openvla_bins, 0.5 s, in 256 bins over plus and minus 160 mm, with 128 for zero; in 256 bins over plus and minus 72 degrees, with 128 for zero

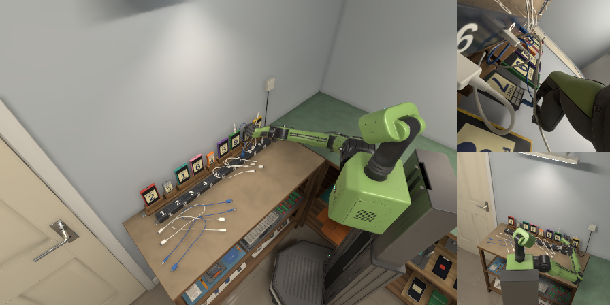R 95 -155 1380, -74 -55 38, -65 49 -58, 0, tips 10 40 107, 19 51 110, 7 45 62, -10 44 56. Base. Camera 1041, -3 -70 -72

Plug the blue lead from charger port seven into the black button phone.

128 121 128 126 133 128 0 128 128 128 128 128 128 128 128 128 128 128 128 128 128 128
